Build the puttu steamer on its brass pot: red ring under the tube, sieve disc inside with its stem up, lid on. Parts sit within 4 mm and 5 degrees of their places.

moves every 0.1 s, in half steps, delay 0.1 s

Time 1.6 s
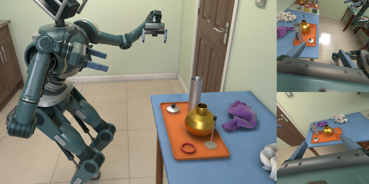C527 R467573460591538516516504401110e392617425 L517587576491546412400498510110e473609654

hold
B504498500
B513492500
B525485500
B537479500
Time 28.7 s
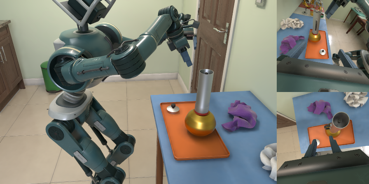C527 R547587487543590506513500401041e489556420 L552587545491546412400498510110e508609622

R467588540500486496500
R466590538500486496500
R468590537502486495500
R468588537502486495500
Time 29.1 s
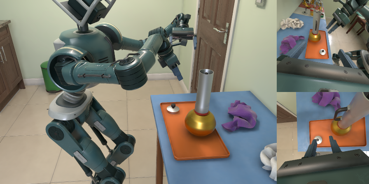C527 R540607496546588511524500403041e491565418 L552587545491546412400498510110e508609622

R467588540502486495500
R467588540500486496500e515540515
R474588537500486496500e514542514
R488582529502488495500e512548512
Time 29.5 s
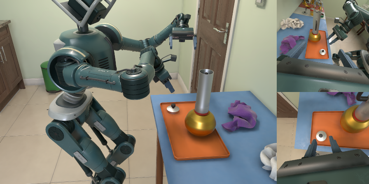C527 R533627504548586517534500406041e494575420 L552587545491546412400498510110e508610622

R500570522503490497500e506542510
R508552514501492497500
R509530507
hold
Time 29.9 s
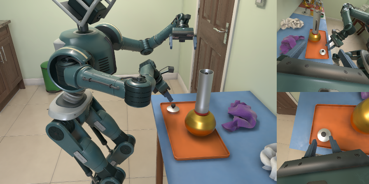C527 R533640509548585521540500408041e496584422 L552587545491546412400498510110e508609622

R500502500
hold
hold
R509514501
R519530503
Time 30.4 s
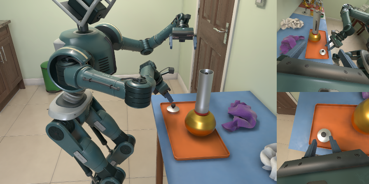C527 R533641509549585522540500408041e496585422 L552587545491546412400498510110e508609622

R522540506
R523542508
R518534506
R512524504
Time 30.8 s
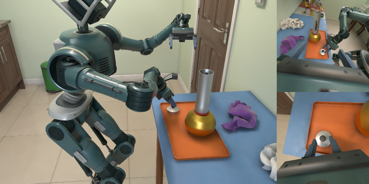C527 R538650510548585521540500408041e497590425 L552587545491546412400498510110e508609622

R508512503
hold
hold
R497500499500500500460
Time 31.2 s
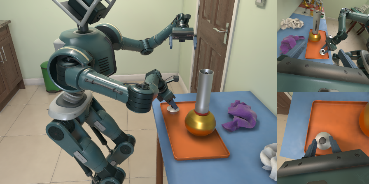C527 R540652511548585522540500408041e497592426 L552587545491546412400498510110e508609622

R499500498500500500460
R500500500500500500460
hold
hold
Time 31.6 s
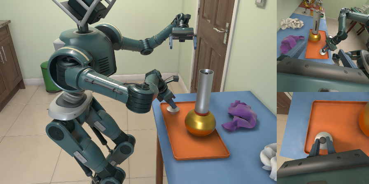C527 R539652511549585522540500408021e497592426 L552587545491546412400498510110e508609622

hold
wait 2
R500478500
R501452497e500468496
R504428490500502500500e499452492
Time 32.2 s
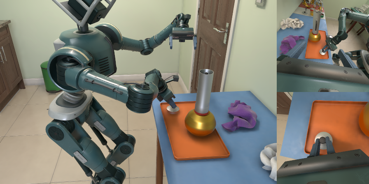C527 R539651511548585522540500408020e497591426 L552587545491546412400498510110e508609622

R509412479500504500500e495444483
R510402472500504500500
R513398469500506500500
R513400469500506500500
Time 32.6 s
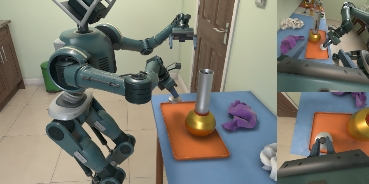C527 R541632506549585520538500408020e496580422 L552587545491546412400498510110e508609622

R514398466500506500500
R514398466500508500500
R514398466500508500500e481446491
R514400466498506501500
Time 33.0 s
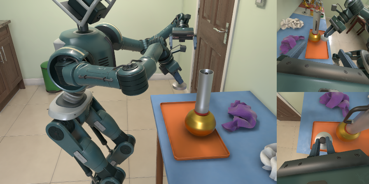C527 R544610499550585518533501406020e492569418 L552587545491546412400498510110e508609622

R514400466500506500500
R514400466500508500500
R514402462499508498500
R520414448499508498500
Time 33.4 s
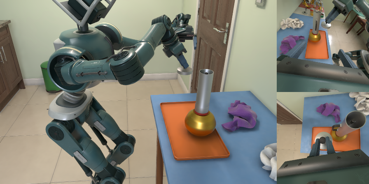C527 R547587492550585515528500404020e488559417 L552587545491546412400498510110e508609622

R526432433500508500500
R530468420500508500500
R530502420500508500500
R524518438500506500500
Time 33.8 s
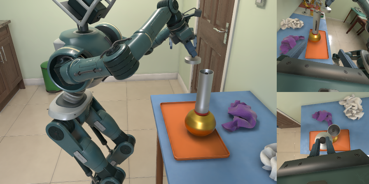C527 R552573478551585512523500403020e483555414 L552587545491546412400498510110e508609622

R515520459500504500500
R507512480
hold
hold
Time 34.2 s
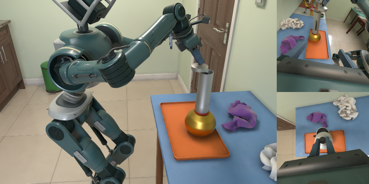C527 R556576468552585511520501402020e481558409 L552587545491546412400498510110e508609622

hold
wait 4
R513500505
R527502508
R534506509
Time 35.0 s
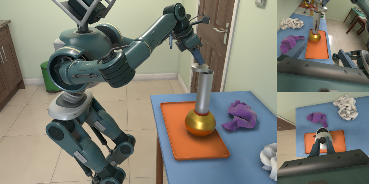C527 R557576468552585511520501402020e482558410 L552587545491546412400499510110e508609622

R534506508499500498500
R522508506
R510508502
R502510499
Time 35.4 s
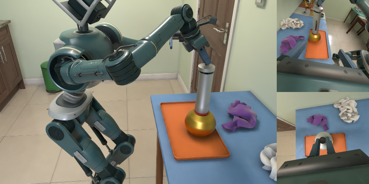C527 R563578470552585511520500402020e485559414 L552587545491546412400498510110e508609622

R500514500
R500516500
R500514500
R500514500
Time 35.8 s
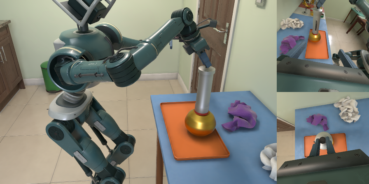C527 R564581470552585510520500402020e485560413 L552587545491546412400498510110e508609622

R500512500
R500506500
hold
hold
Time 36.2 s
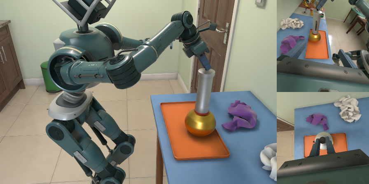C527 R564583470552585511520500402020e485561413 L552587545491546412400498510110e508609622

R500500500500500500518
hold
hold
hold
hold
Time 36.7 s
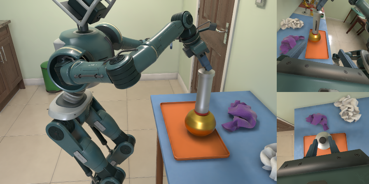C527 R564583470552585511520500402038e485561413 L552587545491546412400498510110e508609622

hold
R496490500
R491472499
R476454495e486472497
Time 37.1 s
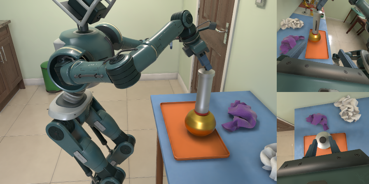C527 R563582470552585511520500402038e485561413 L552587545491546412400498510110e508609622

R456444493
R434452487500500500540
R415474484501500502540
R410494481501500502537
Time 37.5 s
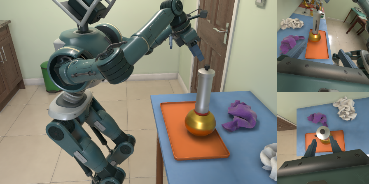C527 R552571468552585511520500402048e480556410 L552587545491546412400498510110e508609622

R413504484
R430506488
R448506489
R467504494
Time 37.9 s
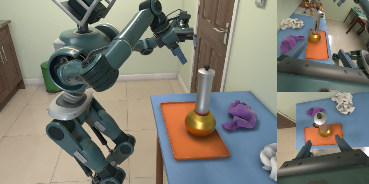C527 R535571464552585511520500402080e470557401 L552587545491546412400498510110e508609622

hold
hold
hold
hold
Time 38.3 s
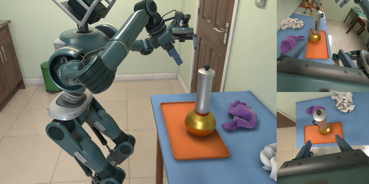C527 R532572464552585511520500402080e467557400 L552587545491546412400498510110e508609622

hold
hold
hold
hold
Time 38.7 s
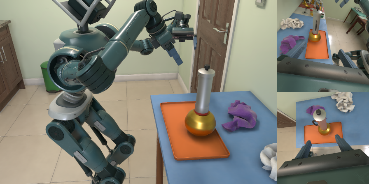C527 R532572464552585511520500402080e468557400 L552587545491546412400498510110e508609622

hold
hold
hold
hold
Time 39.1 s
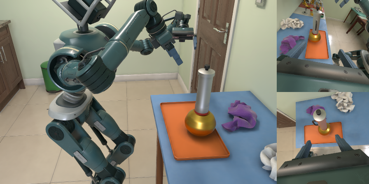C527 R532572464552585511520500402080e468557400 L552587545491546412400498510110e508609622

done
